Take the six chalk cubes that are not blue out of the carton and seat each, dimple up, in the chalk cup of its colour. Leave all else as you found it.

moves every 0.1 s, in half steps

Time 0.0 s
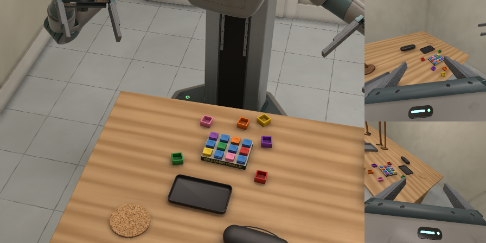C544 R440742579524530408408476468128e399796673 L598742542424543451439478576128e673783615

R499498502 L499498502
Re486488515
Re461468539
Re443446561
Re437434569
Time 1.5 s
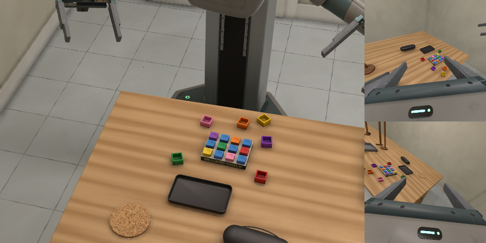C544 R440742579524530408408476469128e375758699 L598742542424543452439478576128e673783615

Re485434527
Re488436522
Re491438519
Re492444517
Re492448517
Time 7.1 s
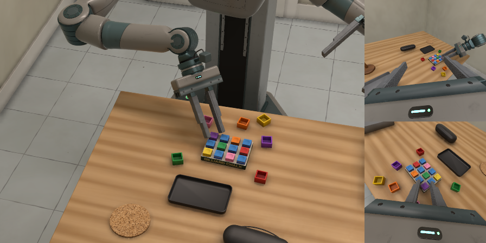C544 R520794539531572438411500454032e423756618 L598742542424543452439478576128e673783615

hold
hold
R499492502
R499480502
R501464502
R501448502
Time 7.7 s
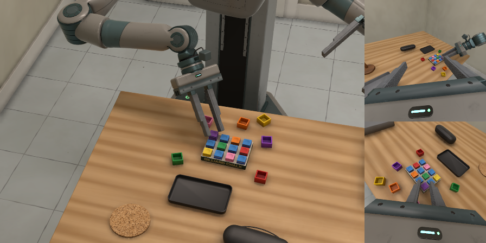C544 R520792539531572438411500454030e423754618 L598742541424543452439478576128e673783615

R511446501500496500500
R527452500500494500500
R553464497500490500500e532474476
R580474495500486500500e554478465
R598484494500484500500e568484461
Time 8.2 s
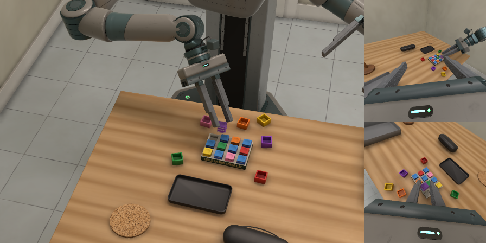C544 R525783539534572440413500451030e428748614 L598742542424543452439478576128e673783615

R608492493499484498500e576494461
R610496492498484499500
R610504492498484499500
R598510494500484500500
R576518496500486500500
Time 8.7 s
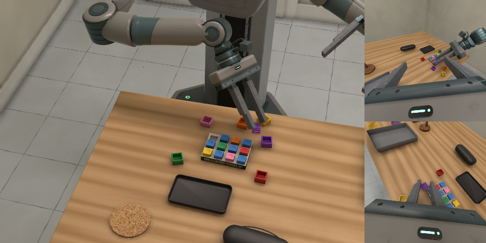C544 R548783537541572444419500441030e445747606 L598742541424543452439478576128e673783615

R548520500
R523520501
R509514503498498499500
R501508502
hold
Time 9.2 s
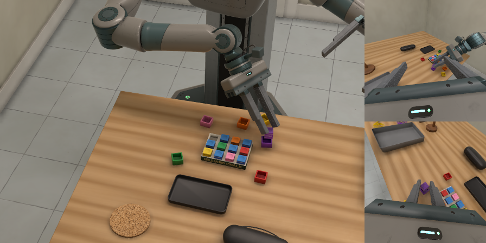C544 R557787536544572446423500437030e450750605 L598742542424543452439478576128e673783615

hold
hold
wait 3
R497504503502500501500
R497510503
R497516503502500501500
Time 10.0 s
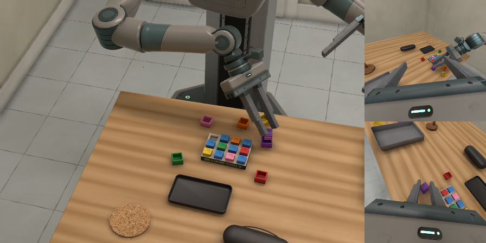C544 R557788536544573447423500437030e450750605 L598742542424543452439478576128e673783615

R499518502
R499520502
R499520502
R499520502
R499518502
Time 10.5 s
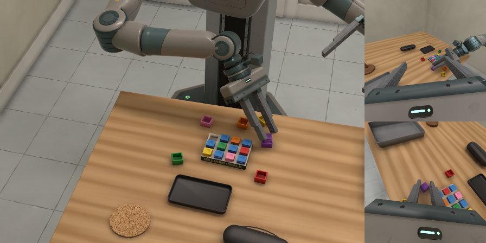C544 R557793536543573447423500437030e450753606 L598742542424543452439478576128e673783615

hold
R499504502
hold
hold
R499500502500500500510
R499500502500500500503
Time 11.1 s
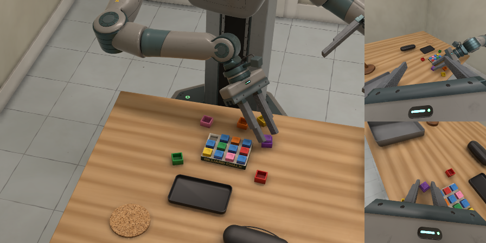C544 R556794536544573447423500437040e450754606 L598742542424543452439478576128e673783615

R499490502
R501472502
R491458497500504500500
R475454485500510500500
R449462467500518500500
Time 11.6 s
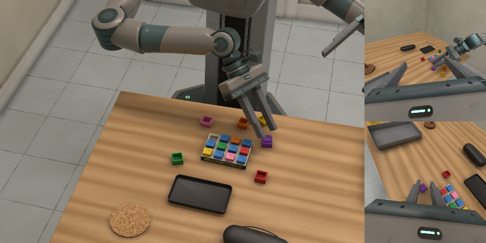C544 R554788535542573446421500439033e449751606 L598742542424543452439478576128e673783615

R423474450498524501500e475480505
R417488445498526499500e473492508
R428506455498524499500e478504509
R452518471499520498500e491512505
R475520487
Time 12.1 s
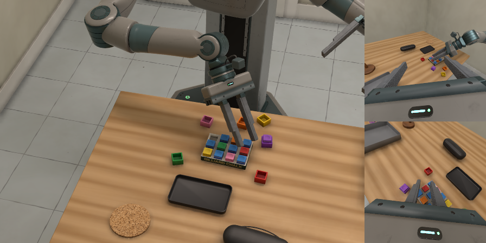C544 R540788525533572439412501453033e444750607 L598742542424543452439478576128e673783615

R491514497
R496508501
R499504502498500501500
hold
hold
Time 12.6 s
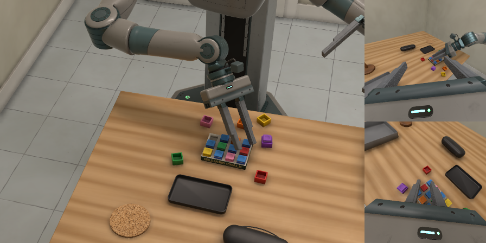C544 R540790524532572438411500454033e444751607 L598742542424543452439478576128e673783615

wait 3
R501506502
R501514502
R501518502
R501516502
R499510502
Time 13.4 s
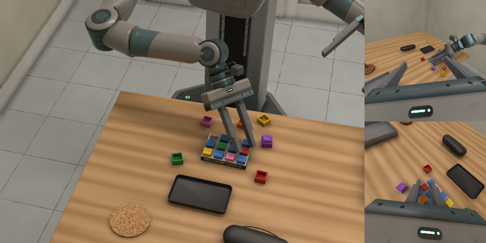C544 R540793524532572438411500454033e444753608 L598742541424543452439478576128e673783615

hold
hold
hold
R501498502500500500493
hold
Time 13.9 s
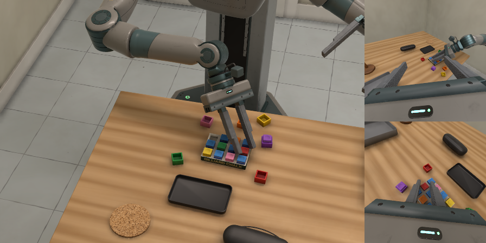C544 R540794524532572438411500454030e444754608 L598742542424543452439478576128e673783615

hold
hold
R499490502
R499480502
R499464502
R499450502
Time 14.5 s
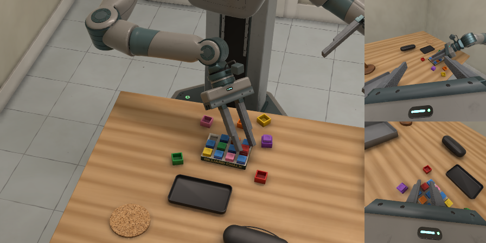C544 R540791524532572438411500454030e444752607 L598742541424543452439478576128e673783615

R504444493
R515446473
R527460442500502500500
R541478413
R545496405
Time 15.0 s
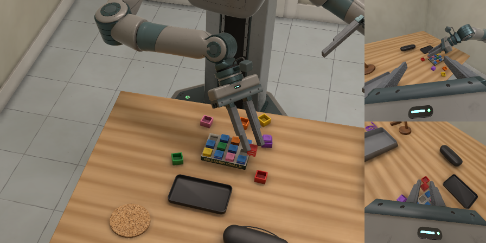C544 R545782514532573439411500454030e452745604 L598742542424543451439478576128e673783615

R538514418498502501500
R524522447
R511522474
R502516491498502499500
hold
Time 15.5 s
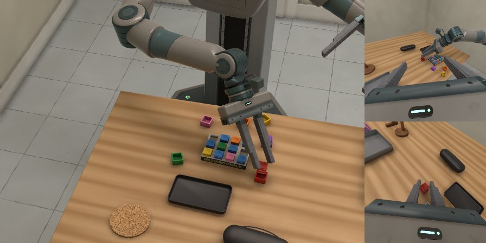C544 R549787504531572438410500455030e464746602 L598742542424543452439478576128e673783615

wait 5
R501498504
hold
hold
R499498502
hold
hold
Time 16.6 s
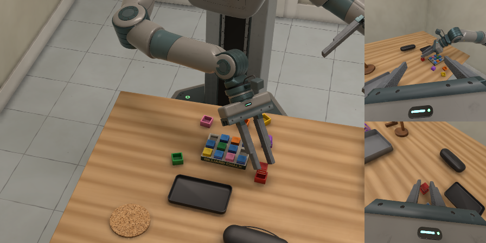C544 R549787504531572438410500456030e464747602 L598742541424543452439478576128e673783615

R497504503
R497510503
R497516503
R499518502
R499518502
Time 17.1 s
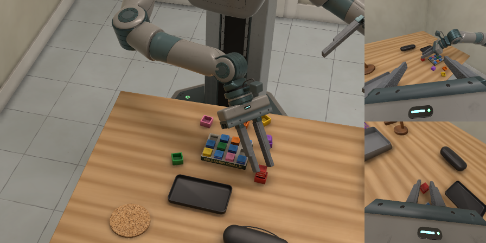C544 R549790504531572438410500456030e464748602 L598742542424543452439478576128e673783615

R499520502
R499518502
R499516502
R499510502
hold
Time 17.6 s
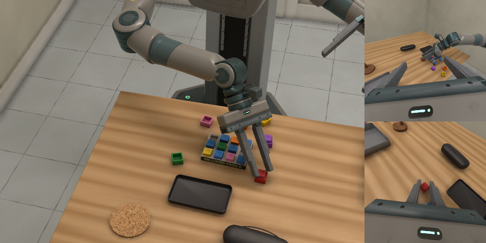C544 R549794504531572438410500456030e464751602 L598742542424543452439478576128e673783615

hold
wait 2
R499500504502500501510
R501500502501500502503
R501488502
R501472502500500500500
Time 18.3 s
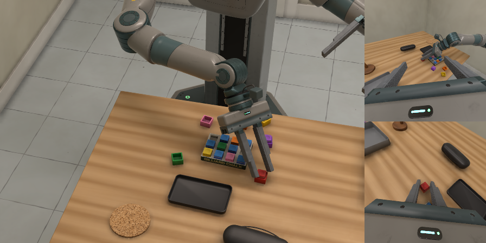C544 R549794504530572438410500456033e465751602 L598742541424543452439478576128e673783615

R492458509
R480456518
R462462532500498500500
R443472548
R430482558
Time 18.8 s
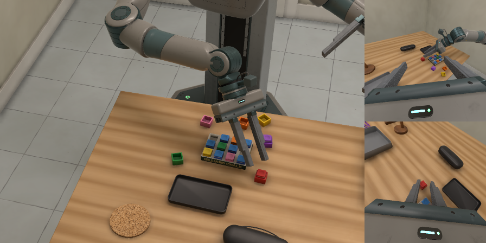C544 R544787508531572438411500455033e457747603 L598742542424543452439478576128e673783615

R425492562500498500500
R432504558
R445514546e435510526
R464520532
R482520516
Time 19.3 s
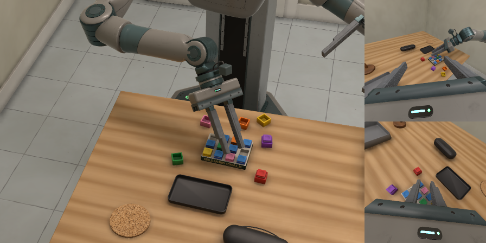C544 R531788519531572438411500454033e440749608 L598742542424543452439478576128e673783615

R494518508
hold
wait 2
R499498502
hold
hold
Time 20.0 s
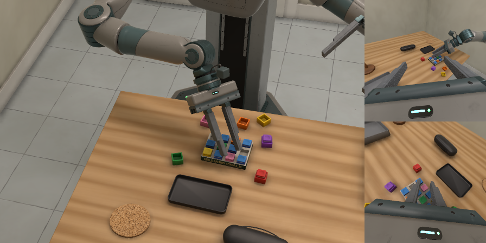C544 R530790519531573439411500454033e439750609 L598742542424543452439478576128e673783615

R499506502
R499514502
R499520502
R499518502
hold
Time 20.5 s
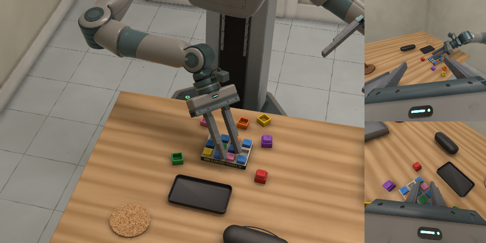C544 R530794519531573439411500454033e439752609 L598742541424543452439478576128e673783615

hold
hold
R501498502500500500493
hold
hold
hold
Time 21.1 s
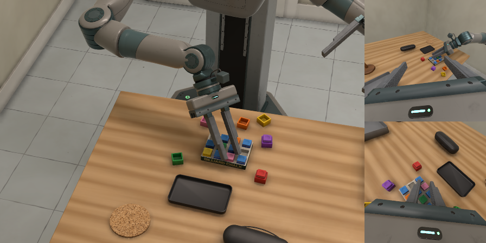C544 R530794519531573439411500454030e440753609 L598742542424543452439478576128e673783615

R499496502
R499486502
R499474502
R499456502
R500446506
R494446521500502500500
